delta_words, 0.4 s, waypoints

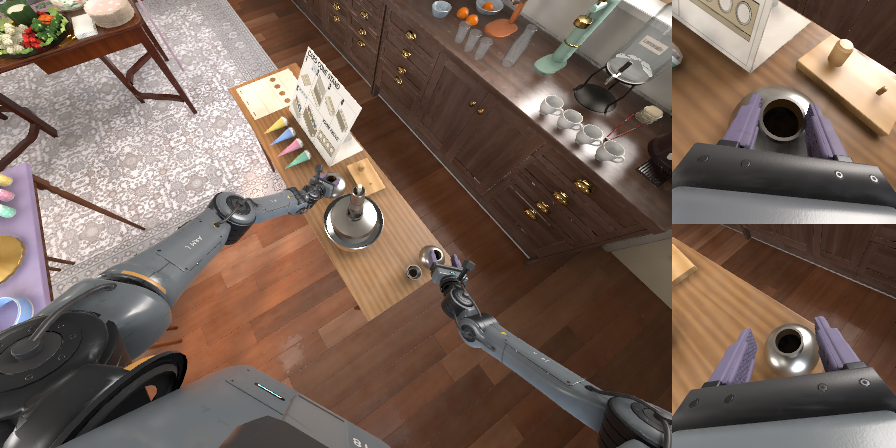R 384 815 191, 18 58 80, 98 0 -22, 69. L -20 867 546, 39 57 72, 88 0 -47, 52. Head 25 69. Camera 1697, 0 93 36, 100 0 0

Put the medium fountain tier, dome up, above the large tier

R right 0 tipaway 0 L right 10 up 155 near 26 cw 3 close 10
